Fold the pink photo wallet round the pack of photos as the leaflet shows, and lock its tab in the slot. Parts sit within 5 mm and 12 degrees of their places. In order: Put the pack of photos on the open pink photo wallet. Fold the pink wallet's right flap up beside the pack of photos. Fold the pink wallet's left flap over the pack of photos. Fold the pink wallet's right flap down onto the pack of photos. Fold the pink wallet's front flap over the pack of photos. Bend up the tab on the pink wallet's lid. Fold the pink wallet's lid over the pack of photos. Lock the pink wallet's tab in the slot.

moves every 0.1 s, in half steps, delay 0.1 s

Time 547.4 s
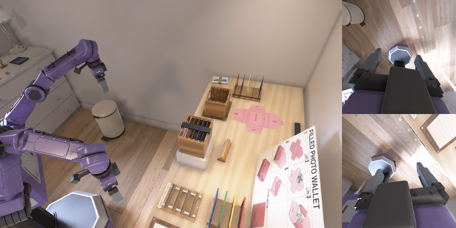C544 R429681338500600500552500415094e347621353 L394658471500600500552500415094e322640448

hold
R500496500 L500496500e500496500
R500488500e500488500 L500486500e500488500
R500474500e500474500 L500474500e500474500
R500458500e500460500 L500458500e502462501
R498444499e499448497 L500444500e509460500
R498432499e497442496 L500432500e520468501
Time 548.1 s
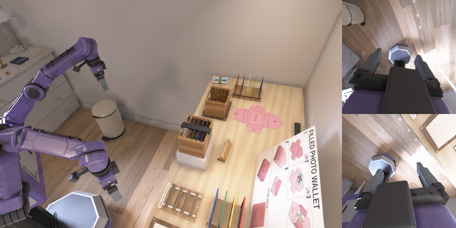C544 R429676338500600500552500415094e347615353 L394653471500600500552500415094e322635448

R500432500e499440497 L500432500e518464500
R500434500e499440497 L500434500e512456499
R500440500e500442500 L500440500e502444501
R500442500e500442500 L500442500e498440499
R500442500e500442500 L500442500e500442500
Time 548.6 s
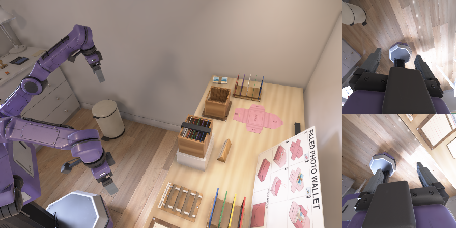C544 R429662338500600500552500415094e346603352 L394640471500600500552500415094e324626448

R500442500e500442500 L500442500e498440499
R500442500e500442500 L500442500e500444500
R500442500e500444500 L499442502e500444500
R500442500e500444500 L500442500e500444500
R500444500e500444500 L500444500e498442499
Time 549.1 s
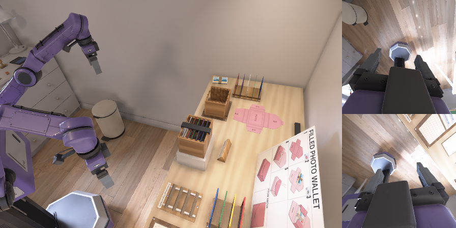C544 R429650338500600500552500415094e346590352 L394628471500600500552500415094e325614448

R498444499e500444500 L500444500e500442500
R498450499e499446502 L500448500e493436501
R498458499e500448504 L500458500e482422500
R500472500e501462503 L500472500e482438500
Le487462498
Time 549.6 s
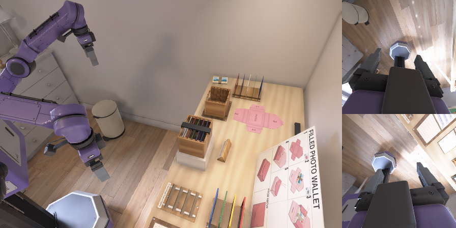C544 R429640338500600500552500415094e347580353 L394617471500600500552500415094e322600448

hold
hold
hold
hold
hold
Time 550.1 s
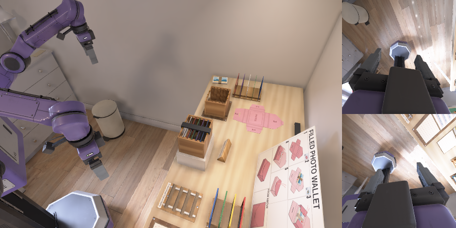C544 R429639338500600500552500415094e347579353 L394616471500600500552500415094e322598448

hold
R500504504499498502500
R498514513497494505500e506498492
R495526524496488512500e513494482
R493536537494482517500e519492471
R489542548493476519500e525490463
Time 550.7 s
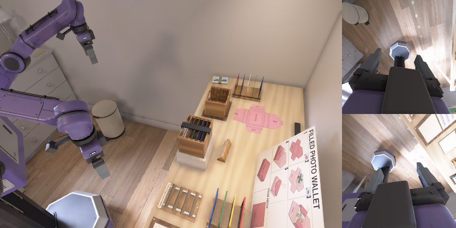C544 R428642341495600498557501418094e348578351 L394616471500600500552500415094e322598448

R487544561493468519500e530492454
R486540576494462517500e531492446
R485530589494456513500e535492439
R477518598497450510500e536494433
R461512604503446508500e536496429
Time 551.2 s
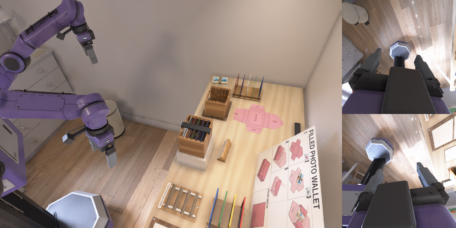C544 R425650356485598489577505436094e355576340 L394616471500600500552500415094e322598448

R444506602507442508500e536500424
R435494597511440505500e536504420
R434478592513440500500e535508421
R440460584514444494500e531510424
R445448573517450488500e529512429
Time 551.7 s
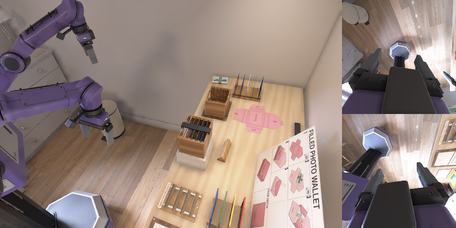C544 R413648376487599489596509473094e362577324 L394616471500600500552500415094e322598448

R453440562518458487500e523514436
R461440547519464485500e519514445
R468448533515472488500e514514454
R474462521512478490500e511510465
R483476512507486495500e509508478
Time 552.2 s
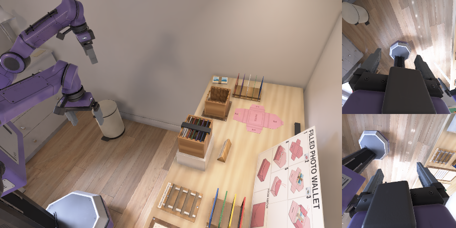C544 R405637386499600499600501499094e366580313 L394616471500600500552500415094e322598448

hold
R496496503
hold
hold
hold
B504500500
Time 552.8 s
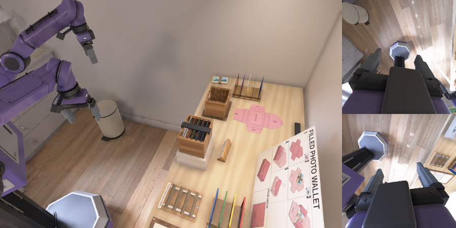C544 R404636387500600500600500503094e366580312 L394616471500600500552500415094e322598448

B512500500
B520500500
B528500500
B536500500
B543500500
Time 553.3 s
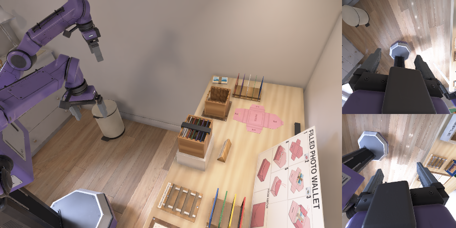C544 R414635393500600500600500502094e376580318 L403616477500600500552500415094e332598454

B549500500
B554500500
B560500499
B565500499
B568500500
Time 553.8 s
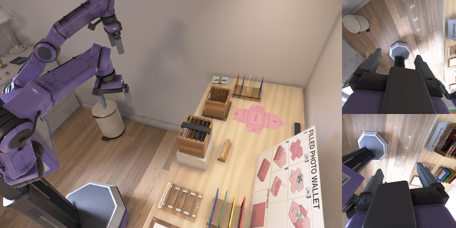C544 R439635408500600500600500502094e401580333 L428616492500600500552500415094e357598469

B571500500
B573500500
B574500500
B574500500
B574500499
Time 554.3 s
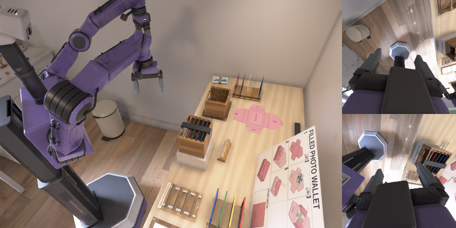C544 R471636428500600500600500502094e434580353 L461616512500600500552500415094e389598489

B572500499
B569500500
B566500500
B562500500
B557500500
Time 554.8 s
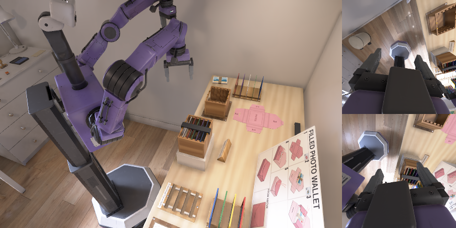C544 R502636446500600500600500502094e464580371 L492616530500600500552500414094e420598507

L498498499 B551500500
B545500500
B538500499
B531500500
B523500500
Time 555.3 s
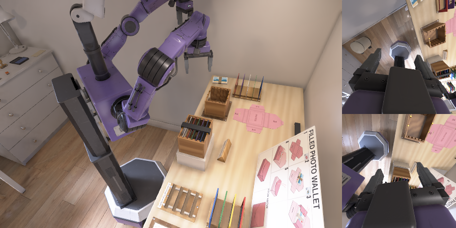C544 R522636458500600500600500502094e483580382 L512616542500600500552500414094e439598519

B515500500
hold
R495498497 B506500497
B513500490
B526499481
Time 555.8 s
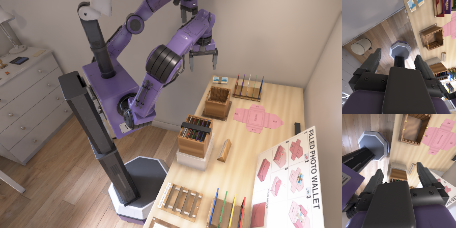C544 R525635459500600500600500501094e488580385 L516615543501600500551500414094e445598522

B537499473
R514506503 L516508504 B548498467
B556498461
B562497456
B566497453
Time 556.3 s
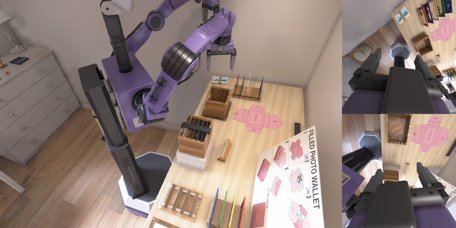C544 R551635455500600500599500488094e503580386 L552616540500600500539500408094e479599528

B568497451
B568497452
B566497453
B562497456
B556498460
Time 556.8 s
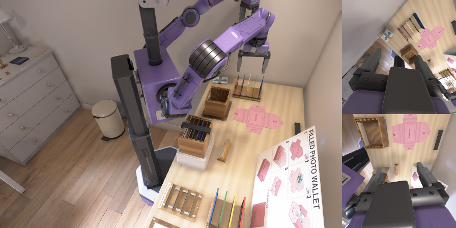C544 R583636445500600500596500471094e523580386 L600616528500600500523500403094e524599529

B548498466
B538499473
B527499481
B515499490
R492496503 L490496502
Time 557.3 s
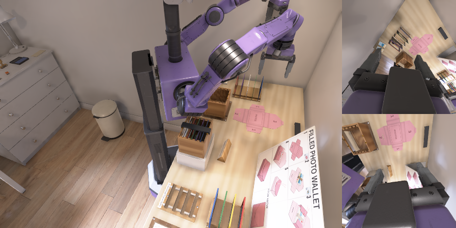C544 R599636438500600500593501463094e534580384 L623617519500600500514500401094e548599527

hold
hold
hold
hold
hold
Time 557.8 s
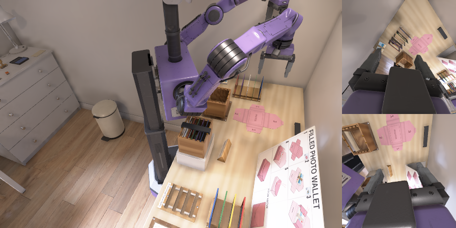C544 R598636438500600500593500463094e534580384 L622616519500600500514500401094e547598527

hold
hold
R497512501e507508490 L488516505500504500500 B500500500
R498526499e517516479 L480536512500506500500
R498540499e526524471 L468558520500510500500
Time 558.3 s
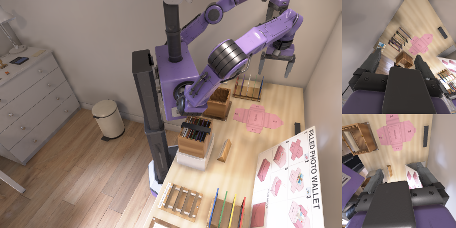C544 R598637438500600500593500463094e535581383 L621618520500600500512500401094e543594528

R498548499e530528466 L457570528500512500500
R496558500e528528471 L449582530500512500500
R497566501e522524478 L443592534500512500500
R497572501e519520485 L439604537500512500500
R497576501e520518488 L436610537500512500500
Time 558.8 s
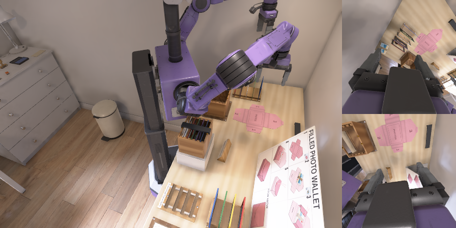C544 R597649438500600500593500463094e540586377 L611636526500600500504500400094e527581533

R496580500 L433616540500512500500
R496584500 L430620541500512500500
R496586500 L427624542500512500500
R496588500 L427628542500514500500
R496588500e528522498 L427628542500514500500
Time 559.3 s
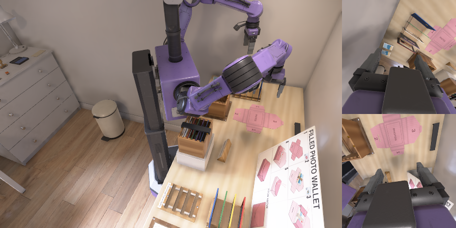C544 R597667438500600500593500463094e544590376 L596661534500600500495500400094e517577539

R496588500e530522499 L427630542500512500500
R496588500e532524503 L428626540500512500500
R496586500e530522506 L429626538500512500500
R496584500e531522509 L434622538500512500500
R497580501e529516514 L436618537500512500500
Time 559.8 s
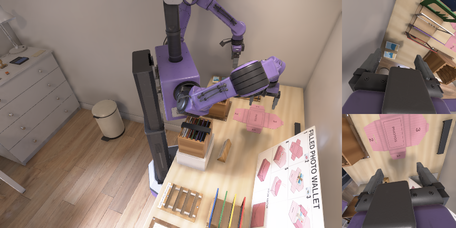C544 R596685438500600500593500463094e551594377 L582688543500600500486500401094e518578546

R497576501e528512521 L440612535500512500500
R497572501e528514521 L444606532502512501500
R497566501e525516517 L450598528502512501500
R498560499e524518514 L456590525500512500500
R498552499500502500500e522518513 L465580520
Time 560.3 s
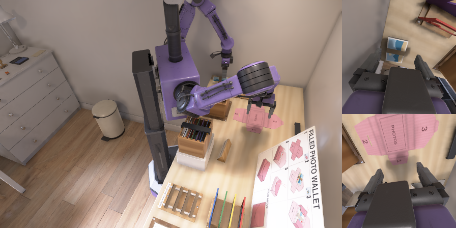C544 R595700438500600500593500463094e556598381 L570710549500600500477500403094e526584551

R498544499 L474570516
R498530499 L484550510
R500516500
hold
hold
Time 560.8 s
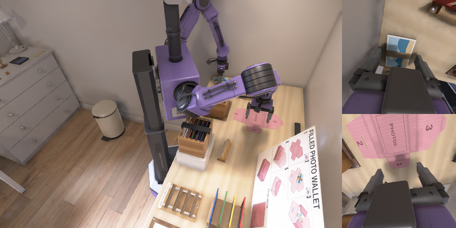C544 R595706438500600500592500462094e559600383 L567719551500600500476500403094e531588552

hold
R500500500
L500500500
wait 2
R500524500 L499510502500500500494
R499550502 L501520503502500501491
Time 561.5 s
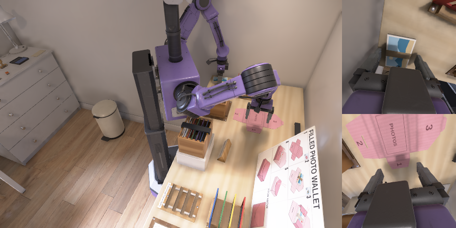C544 R595707438500600500592500462094e559600383 L567720551500600500476500403088e532588552

R499576502 L503524504
R499584502500498500500e537536525 L504520502500500500496
R499570502e531534518
R498550499 L498504499500500500485
R498528499
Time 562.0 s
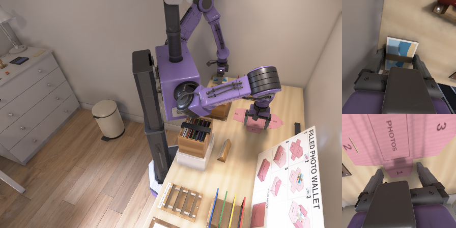C544 R595721438500600500593500463094e566606387 L567723552500600500476500403069e535591552

R498518499501500498490
hold
R500504500500500500500
hold
L500500500
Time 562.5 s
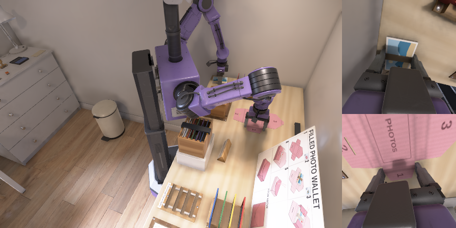C544 R595723438500600500593500463086e567607388 L567723552500600500476500403070e535591552

L500494500
L500480500
R506502492500492500500 L503452499
R513502482500480500500 L504422493
R522502471500470500500 L508398484
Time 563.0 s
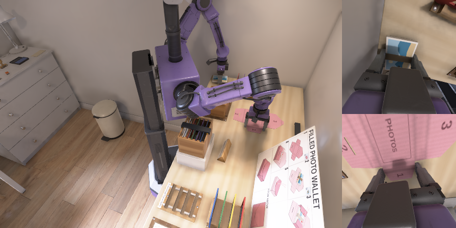C544 R596723438500600500594500466086e567608387 L567717552500600500475500403070e530587551

R527502464500462500500 L510384471
R531502462500460500500 L516380454
R531502464500458500500 L523382437
R529502470500460500500 L530392414
R526502475500466500500 L537402395
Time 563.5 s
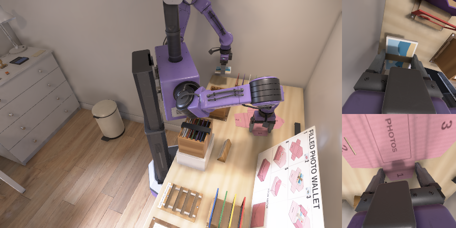C544 R601723431500600500600500494086e566612379 L570693542500600501476501403070e513577546

R517502484500478500500 L542418376499506502500
R511502492500490500509 L547436362498514499500
L552456352498530499500
L556474345497544501500
R502498501e498502495 L556490340497554501500
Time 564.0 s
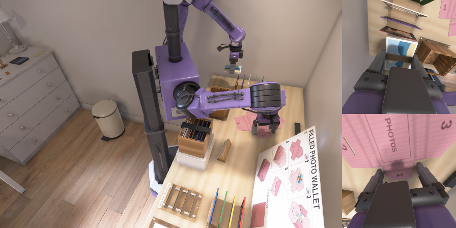C544 R603723429500600500600500503094e566613377 L580680515500600501463501407070e515576534

R502490501e496500491 L554504339497558501500
R500478500 L553518341498558499500
R498466499500506500480 L551528344498558499500
R498458495500532500500 L549538350498558499500
R500454487500564500463 L548546356498560499500
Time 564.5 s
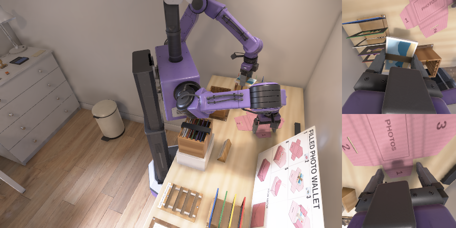C544 R604719428500600500600500498074e564611376 L591683483500600501429500430070e531584521

R500454478500586500500e472454502 L543556365498560499500e583582446
R501456471500596500480e469454500 L541562373498560499500e588596464
R499458466500600500500e466456501 L537570386498560499500e589608480
R501458462500600500480e466456505 L532572400496558498500e583618486
R501460462499600502500e467456508 L528576418496558498500e571620489
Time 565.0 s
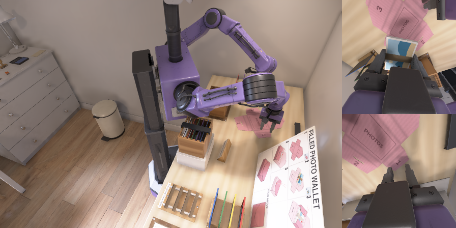C544 R604709422501600500578500437015e557602376 L600695458499600501406500466070e549604513

R501462462499600502485e469458513 L522578435496556498500e557614489
R500466464499600502500e471458517 L516576454498546499500e540596487
R501470467500598500500e472462520 L511570470498534499500e528578489
R501474471500582500500e478468518 L506550483e516550495
R500480478500560500500e480478512
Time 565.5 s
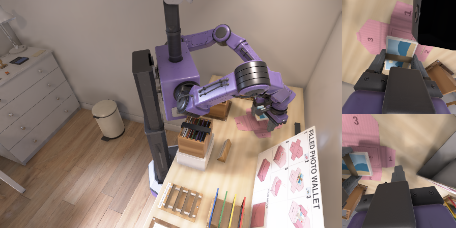C544 R604702415500600500519500402000e551593379 L603710448500600500400500496070e557623511

R499486484500534500500e487486507
Re494494504
hold
R500500500
hold
hold
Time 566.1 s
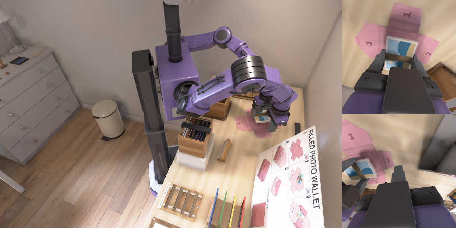C544 R604701413500600500504500400000e549591380 L603711448500600500400500497070e557624511

hold
L498526499500502500500
L498550499e511540501
L498564499e512550504
L498556499
L499540502
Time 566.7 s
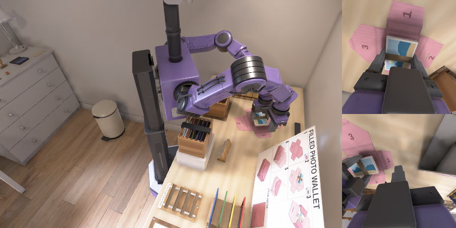C544 R604701413500600500504500400000e549591380 L603720448500600500400500497070e559631511

L497526501500500500515
L500514500
L500506500
hold
hold
hold
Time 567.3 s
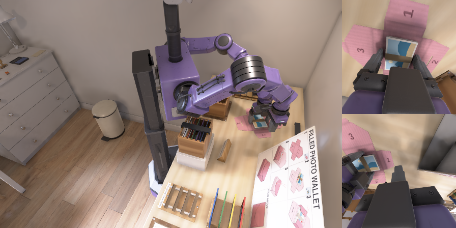C544 R604701413500600500504500400000e549591380 L603723448500600500400500497085e559633510

hold
L500496500
L500488500
L500474500
L499464502500496500494
L500464504499472502500
L498470508499444506480
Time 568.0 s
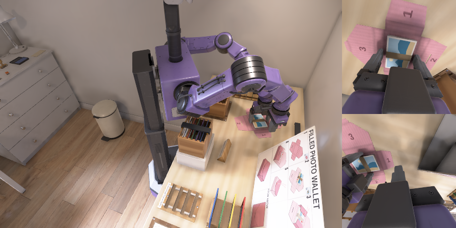C544 R604701413500600500504500400000e549591380 L603719448500600500400500496079e559629511

L500478513497422510500
L499484515496412512480e498482513
L499486520494408513500
L498490521492408512480
L501492525491408509500
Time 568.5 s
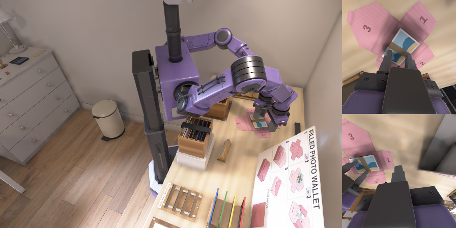C544 R604701413500600500504500400000e549591380 L603715451494600495418493443024e558624514

L499498524491410509482
L500504522489410508500
R499506502497502501500 L499508520490410506500e495470524
R498540508 L499512515489410504500
R498578517496502500500e551528532 L501512512489416504500
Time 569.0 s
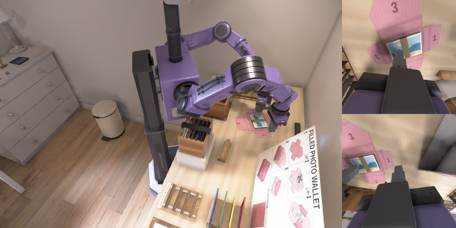C544 R604701413500600500503500400000e550592381 L603715455495599485470484406000e557618519

R496610521 L500516509492440503500
R497612519 L500514504
R497582510498500499500
R497544505
R499514502
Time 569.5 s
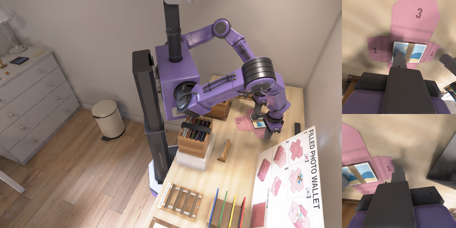C544 R604721416500600498503498400000e561599389 L603717457500598480503480402000e556615519

hold
L500500500
hold
hold
hold
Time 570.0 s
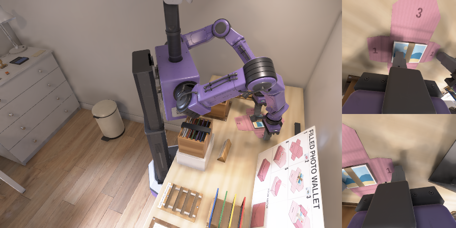C544 R604721416500600497503497400000e562599389 L603718457500598480502480402000e556616519

hold
R500508500 L500510500498500499500
R501516503502500501500 L500520500498498499500
R500516509 L500524500
R499510515 L500518500
R499504515 L500514500
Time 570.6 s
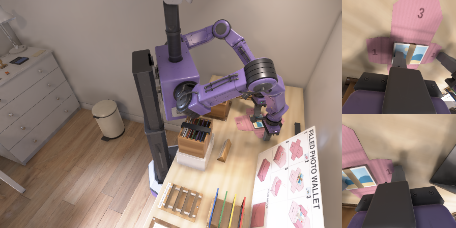C544 R604723417500600498503498400000e563601390 L603720457501598479503479402000e557617519

R499502511 L500516500
R500490509
R499478511 L500516500500500500500
R501468516504500502500
R500468522506500501500
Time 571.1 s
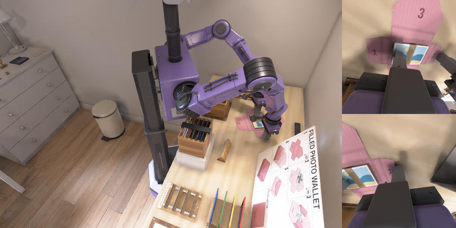C544 R603721418500600497503497400000e562599390 L603720457501598479503479402000e557617518

R500474527
R499482533508500502500
R499496538508500502500
R499512538509500500500
R503528526507500499500
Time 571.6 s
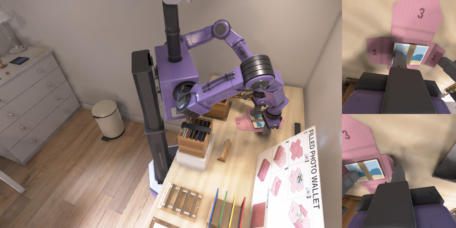C544 R603716423500600502503502400000e561598390 L603720457501598479503479402000e557617518

R505534512507500499500e517524493
R504522506
R503504508
R502488514
R501484521
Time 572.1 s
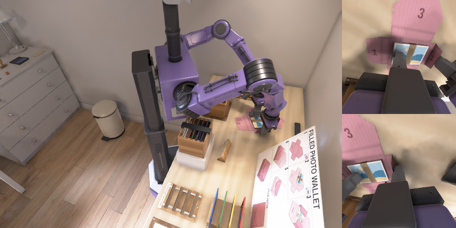C544 R603720426500600505503505400000e563600390 L603720457501598479503479402000e557617518

R501486525502500501500
R501488530504500502500
R501494530
R502500528504500500500
R503506526504500500500
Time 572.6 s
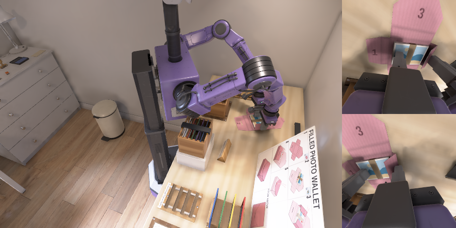C544 R603717432500600506503506400000e562599392 L603720457501598479503479402000e557617518

R502506523
R505494512502500505500
R509478500497500510500 L500514500
R514460489495500513500 L500504500
R516450486493498514540 L499490506502500501500
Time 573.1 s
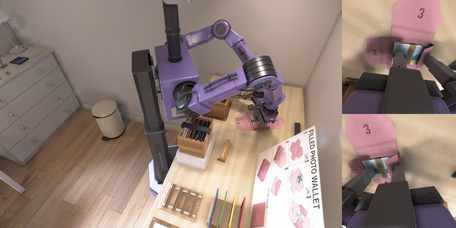C544 R603716434497600507502507400000e563600391 L603720457501598479503479402000e557617518

R513456487494498513540 L492478534509500500500
R509470491495500511540 L486470569516500499500
R503484495497500505540 L477480598522500500500
R501494498498500504534 L475500608526500502500
L478524597528500503500
